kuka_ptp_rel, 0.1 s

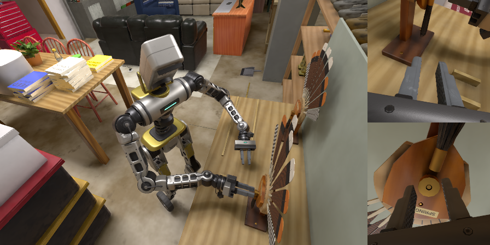R joints 33 14 -61 81 -60 -27 64, 582 39 191, 90 45 0, -38 76 -52, 36. L joints 1 48 -23 102 -77 26 -65, 464 186 133, 62 -70 -34, -75 -66 0, 22. Torso joints 470. Base. Camera 686 -357 1015, -57 42 -71, 67 73 -10

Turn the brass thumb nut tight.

R: PTP_REL {A1 2.17, A2 1.00, A3 -3.21, A4 0.22, A5 1.49, A6 -1.81, A7 -9.80}
